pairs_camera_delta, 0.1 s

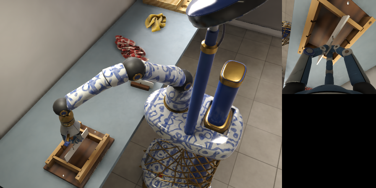R -313 221 1258, 2 67 74, -89 -33 32, 0, tips 0 -9 146, 5 5 146, -5 5 146. Base. Camera 1232, -1 -65 -76

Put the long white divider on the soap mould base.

position x=+0 y=+4 z=+4 rotation rx=+0.0 ry=+0.1 rz=-0.1 grip=+34 thumb thumb_x=+0 thumb_y=+27 thumb_z=-18 index index_x=-31 index_y=-19 index_z=-29 middle middle_x=+30 middle_y=-19 middle_z=-29 | base forward=+0 left=+0 turn_left=+0.0
